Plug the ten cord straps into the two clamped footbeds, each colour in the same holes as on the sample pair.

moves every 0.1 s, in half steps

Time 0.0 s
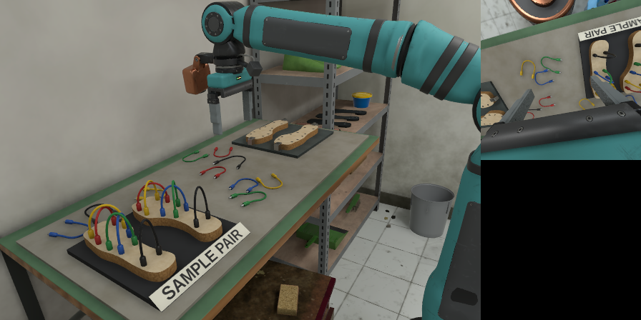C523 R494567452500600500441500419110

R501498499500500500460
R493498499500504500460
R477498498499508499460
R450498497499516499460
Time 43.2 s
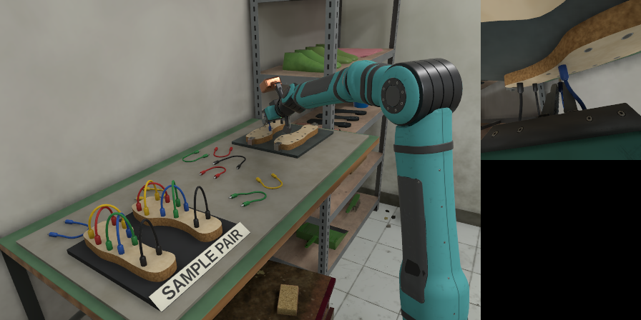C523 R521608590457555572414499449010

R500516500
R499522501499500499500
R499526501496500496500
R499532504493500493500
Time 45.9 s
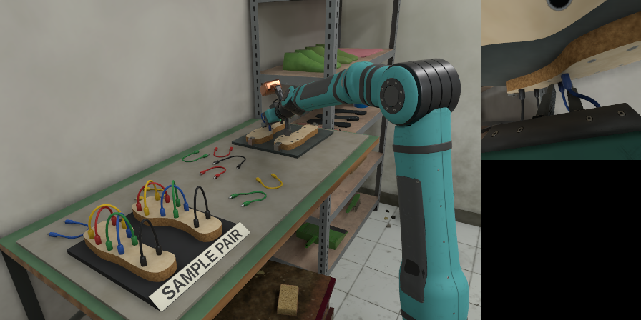C523 R521611590458557571414499450022

R501486479497504497500
R491480472491510495500
R472480468483516492500
R457482473476524488500
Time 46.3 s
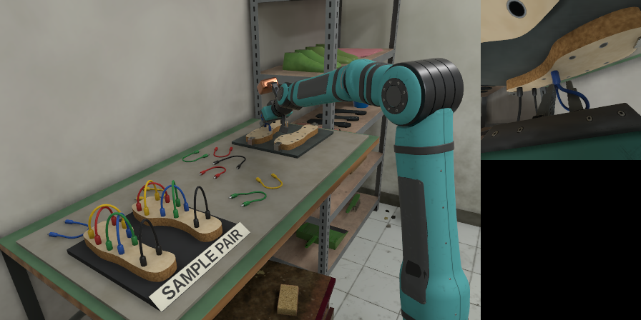C523 R519608586464563569411499455022

R446488481470528485500
R430492480463534484500
R414490471457542484500
R410490453453546485500
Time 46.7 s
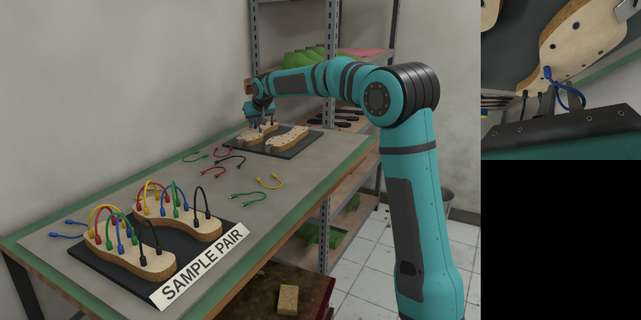C523 R507609583483580558404498474021

R414490428454544487500
R424488403456540491500
R432484380460534495500
R436484367460532498500
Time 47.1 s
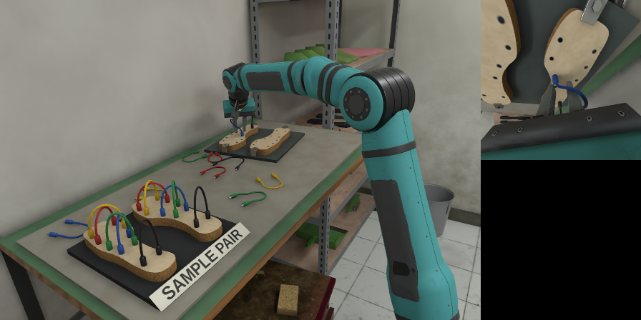C523 R494608567498593537400499497022

R440484360462530499500
R443484360462532502500
R442484358460532504500
R440486357458534507500
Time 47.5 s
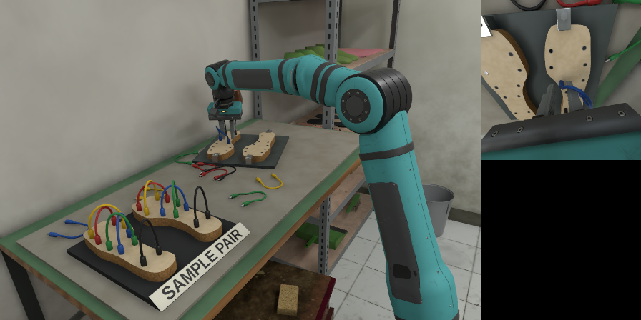C523 R484607544502599516401499516022

R439488356455536510500
R439490356452538512500
R437492357449540515500
R439496367452540518500
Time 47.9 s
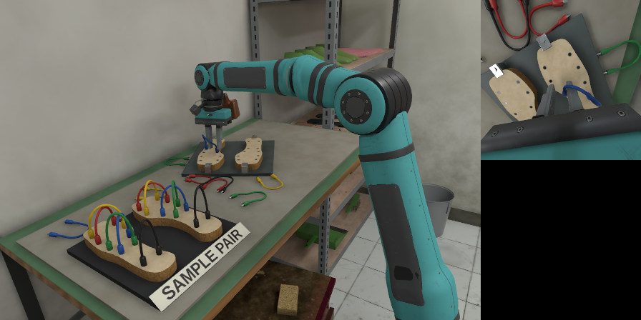C523 R473607520495599489408500539022

R445500381457536519500
R457504406468528516500
R469508434478518512500
R482508461487510507500
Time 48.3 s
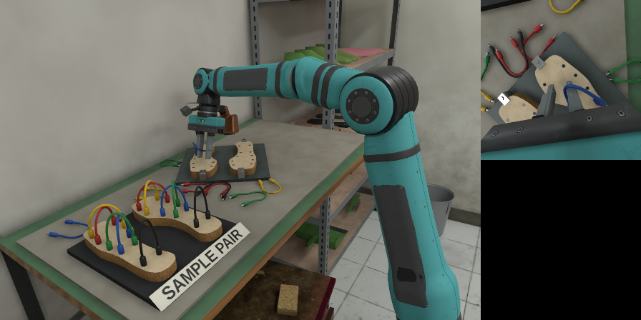C523 R466609506483595473415500553022

R491506480493504504500
hold
hold
R498498493
hold
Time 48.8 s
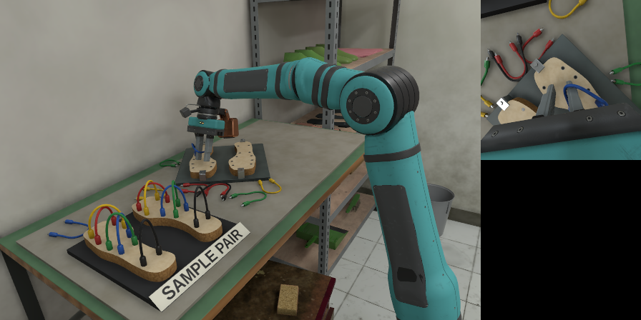C523 R465610505482594471416500554022

hold
hold
R500496494
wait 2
R502494477500494500500
R506494459500488500500
R511490428500480500500
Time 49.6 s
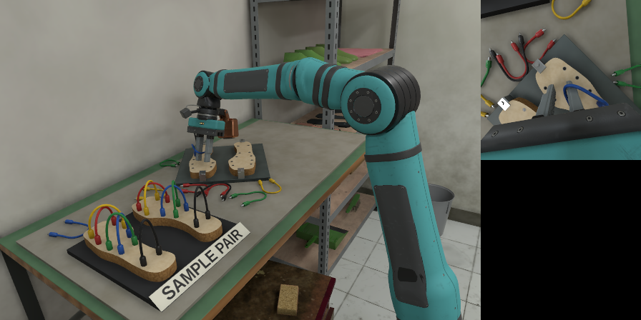C523 R465610503483594471415500552022

R515486401501472501500
R519484379500464500500
R520482369500460500500
R520488378500464500500
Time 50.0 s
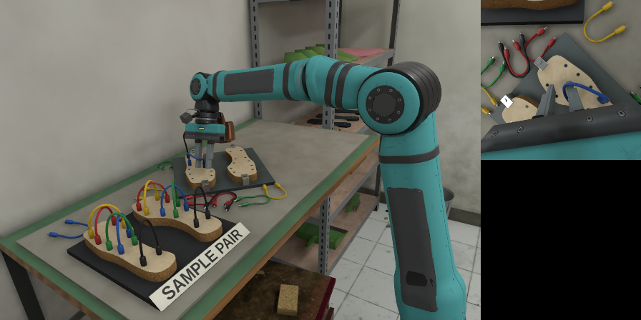C523 R468608485488594468406500535023

R517494395500468500500
R514502422500478500500
R509506447499484501500
R506504467
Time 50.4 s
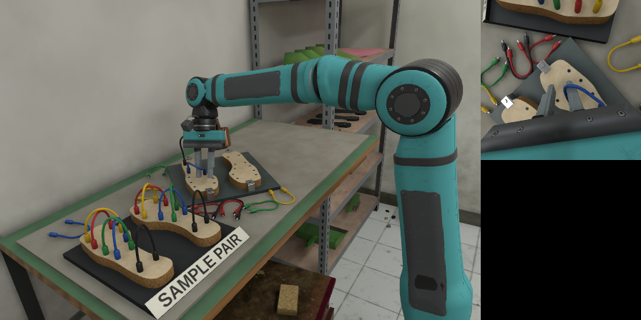C523 R470609472493594467402500521023

hold
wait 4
R500498492
hold
hold
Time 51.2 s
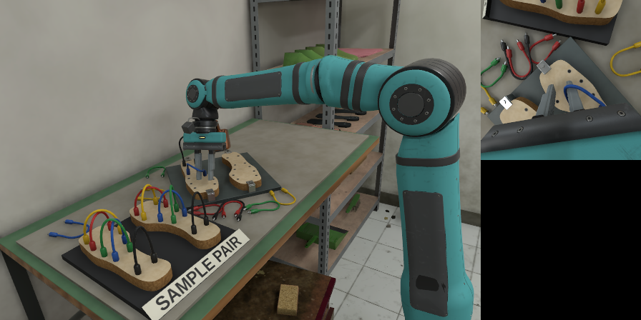C523 R470610470493594467402499520023

R508496477500494500500
R516494463500490500500
R528490436500482500500
R538486411500476500500
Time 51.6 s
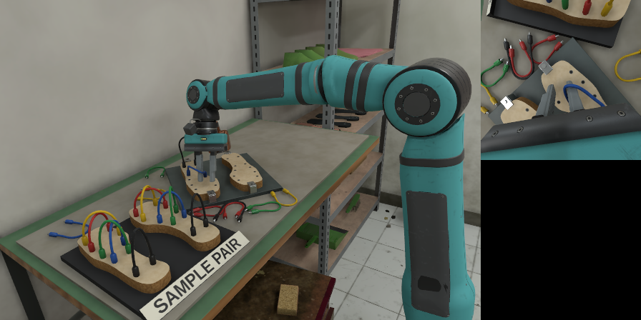C523 R472610466495594466401500515023

R546482394500472500500
R550484387500470500500
R547490396500470500500
R542498413500474500500
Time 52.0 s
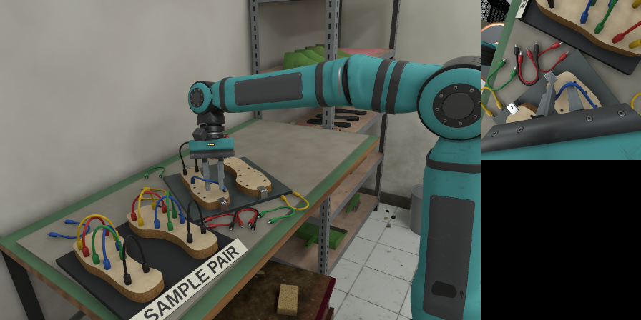C523 R479608449500594466400500499023

R531506438499480499500
R520508459
R511506477499492501500
R507504487
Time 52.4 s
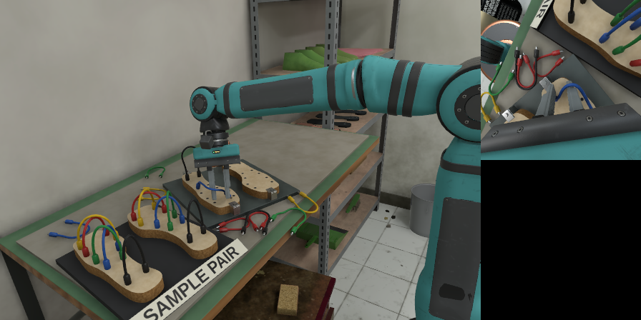C523 R483610441503594466400500491022

hold
R503500494500498500500
hold
hold
